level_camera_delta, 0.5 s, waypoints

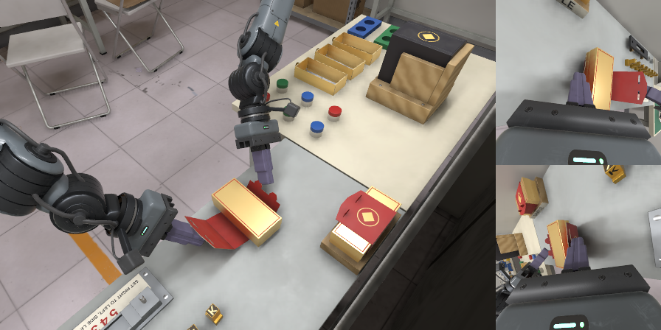R -106 541 280, 70 70 10, -57 64 -52, 0. L 26 565 428, 16 67 -72, -65 -48 -59, 0. Camera 611, -2 77 64, 100 2 0

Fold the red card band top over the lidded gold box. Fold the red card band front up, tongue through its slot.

R517529515505498498500 L487509486496516495501
